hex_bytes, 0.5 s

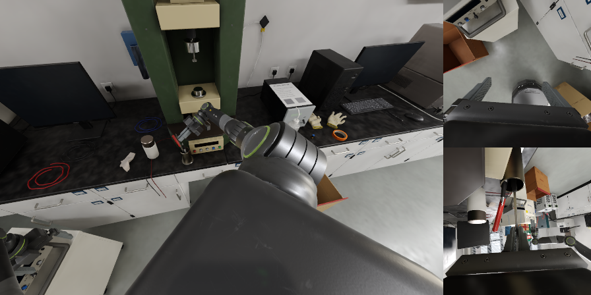R -215 583 535, -70 45 -55, 60 -2 -80, 5. L -618 664 47, 0 100 0, 55 0 84, 110. Camera 786, 0 78 63, 100 0 0

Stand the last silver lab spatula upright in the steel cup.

8507FA830800800800FFF800800800800800800000
